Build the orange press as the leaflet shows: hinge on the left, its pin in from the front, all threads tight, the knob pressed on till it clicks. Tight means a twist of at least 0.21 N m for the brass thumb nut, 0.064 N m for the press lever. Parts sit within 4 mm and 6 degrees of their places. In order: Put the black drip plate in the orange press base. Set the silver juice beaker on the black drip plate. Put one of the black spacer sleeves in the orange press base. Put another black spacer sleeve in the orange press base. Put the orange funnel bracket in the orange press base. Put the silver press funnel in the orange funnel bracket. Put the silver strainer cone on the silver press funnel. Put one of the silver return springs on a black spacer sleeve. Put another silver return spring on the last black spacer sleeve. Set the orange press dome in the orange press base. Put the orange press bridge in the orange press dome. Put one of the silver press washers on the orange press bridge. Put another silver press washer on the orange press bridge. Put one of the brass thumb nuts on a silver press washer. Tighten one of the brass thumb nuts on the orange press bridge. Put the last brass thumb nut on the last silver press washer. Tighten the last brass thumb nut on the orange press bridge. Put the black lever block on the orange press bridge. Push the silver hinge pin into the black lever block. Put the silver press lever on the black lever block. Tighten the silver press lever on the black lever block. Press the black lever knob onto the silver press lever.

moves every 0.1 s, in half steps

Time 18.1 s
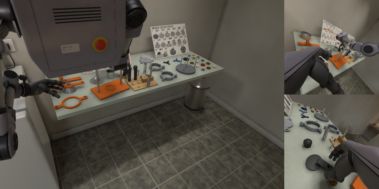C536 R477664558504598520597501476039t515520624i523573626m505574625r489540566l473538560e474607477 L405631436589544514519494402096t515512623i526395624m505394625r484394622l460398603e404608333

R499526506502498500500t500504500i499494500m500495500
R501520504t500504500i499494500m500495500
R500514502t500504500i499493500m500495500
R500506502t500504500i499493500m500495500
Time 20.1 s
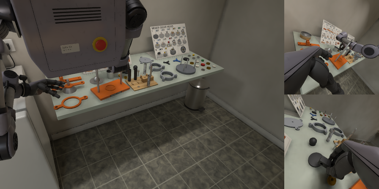C536 R475662558502598518600498496015t515531624i522560625m505560625r489540558l473538554e475609473 L405631436589544514519494402096t515512623i526395624m505394625r484394622l460398603e404608333

R484488510490448500500
R481494516492444500500r500501499l500501498
R478502519492440500500
R478508519492440500500
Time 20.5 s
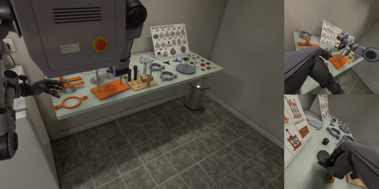C536 R471661560497599510593500537015t515531624i522560625m505560625r488542556l472539551e477612469 L405631436589544514519494402096t515512623i526395624m505394625r484394622l460398603e404608333

R476512520491440498500
R472512521493442497500
R471514517495448495500
R472514514495452495500
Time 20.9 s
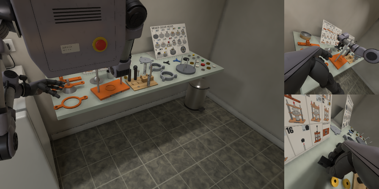C536 R465664564497600502569500572015t515531624i522560625m505560625r488542556l472539551e478612468 L405631436589544514519494402096t515512623i526395624m505394625r484394622l460398603e404608333

R476512511497458497500
R479508509497464497500
R489504505500480498500
R494500501500494500500
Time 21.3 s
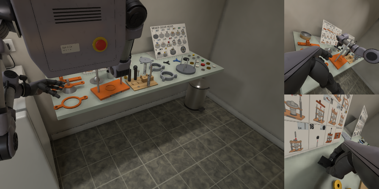C536 R461666565500600499550501587015t515531624i522560625m505560625r488542556l472539551e478612467 L405631436589544514519494402096t515512623i526395624m505394625r484394622l460398603e404608333

Rt504524491r500501499l500501500
R500500500
hold
R502504502502500502500
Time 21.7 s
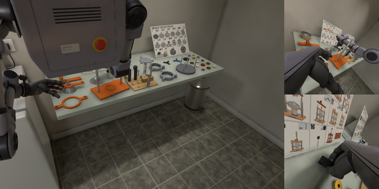C536 R461666565499600500549501587015t515531624i522560625m505560625r488543555l472540551e478612467 L405631436589544514519494402096t515512623i526395624m505394625r484394622l460398603e404608333

R502508502503500503500
R502510502503500505500
R500508502503500505500
R502508502503502505500
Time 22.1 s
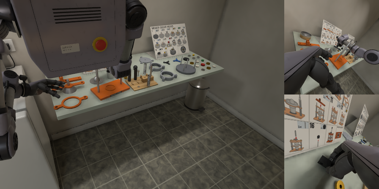C536 R461668566497600501549500587015t515531624i522560625m505560625r488543555l472540551e479613467 L405631436589544514519494402096t515512623i526395624m505394625r484394622l460398603e404608333

R502508502503502505500
R502506502
R500502500
hold
